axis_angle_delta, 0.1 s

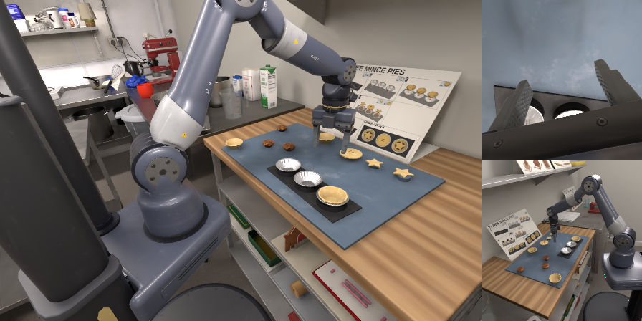R 495 -245 90, -1 0 -100, -3 -100 0, 76. Base. Camera -183 -424 437, 68 54 -49, 58 -81 -9

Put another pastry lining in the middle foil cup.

position: 4.8 1.9 0.0; rotation: 0.38 -0.92 0.09 0.3
